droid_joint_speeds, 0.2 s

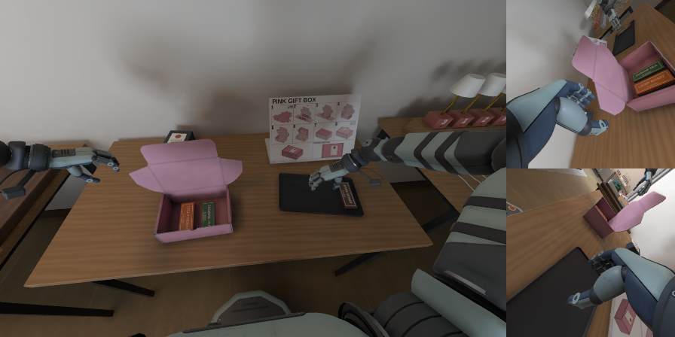R joints 134 44 4 93 -4 -48 -109, 469 -307 916, 0 1 -100, 11 99 1, 67, tips 13 0 105, 18 79 106, 3 78 105, -10 79 102. L joints 156 60 9 86 16 -55 -100, 499 378 1053, 11 -18 -98, -49 85 -21, 44, tips 13 -11 104, 18 -68 105, 3 -68 105, -10 -69 102. Torso joints 725. Base. Camera 131 -8 1455, 64 -7 -76, -11 -99 0

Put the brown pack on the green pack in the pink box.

[-0.19, 0.24, -0.18, -0.68, -0.15, -0.52, -0.16, 0.17, 0.000, 0.000, 0.000, 0.000, 0.000, 0.000, 0.000, 0.000, 0.000, 0.000, 0.000, 0.000, 0.00, 0.00, 0.00, 0.00, 0.00, 0.00, 0.00, 0.45, 0.000, 0.000, 0.000, 0.000, 0.000, 0.000, 0.000, 0.000, 0.000, 0.000, 0.000, 0.000, 0.000, 0.000, 0.000, 0.00]
